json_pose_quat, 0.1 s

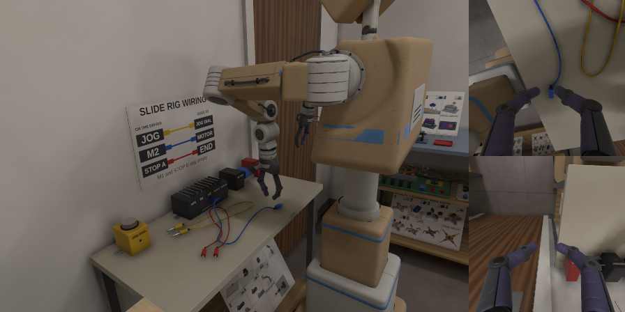R 360 -309 161, 20 1 -98, 0 100 1, 30, tips 0 -24 146, 0 23 147. L 285 86 82, -1 -5 -100, 97 -23 0, 22, tips 0 20 146, 0 -19 147. Base. Camera -210 878 550, 60 -73 -32, -78 -62 -6
{"right": {"position": [0.360, -0.309, 0.161], "rotation": [0.099, 0.000, 0.995, 0.003], "gripper": 0.030, "thumb": [0.000, -0.024, 0.146], "index": [0.000, 0.023, 0.147]}, "left": {"position": [0.285, 0.086, 0.082], "rotation": [0.015, 0.785, 0.618, -0.021], "gripper": 0.022, "thumb": [0.000, 0.020, 0.146], "index": [0.000, -0.019, 0.147]}, "base": [0.000, 0.000, 0.000]}

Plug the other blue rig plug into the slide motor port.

{"right": {"position": [0.360, -0.310, 0.161]}, "left": {"position": [0.285, 0.085, 0.082], "gripper": 0.023}, "base": [0.001, -0.033, 0.001]}
